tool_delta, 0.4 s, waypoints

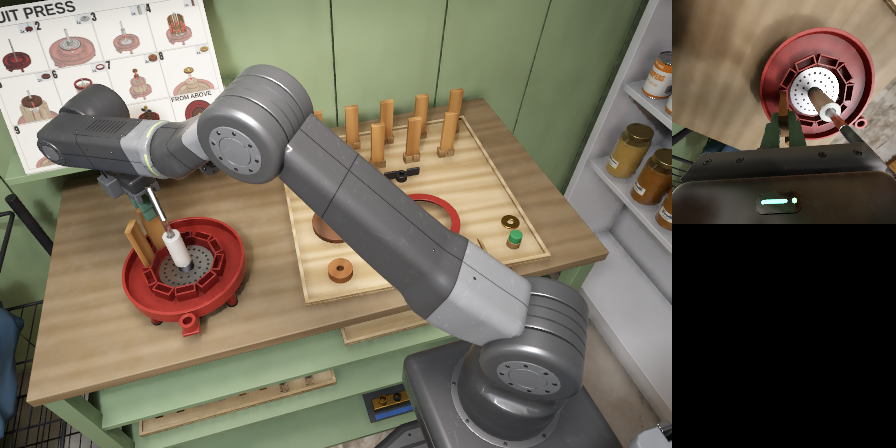R -397 658 626, 0 100 0, 77 0 -64, 11. Base. Camera 833, -4 75 66, 100 5 0

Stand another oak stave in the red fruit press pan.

R500500508500500500489 B500500500
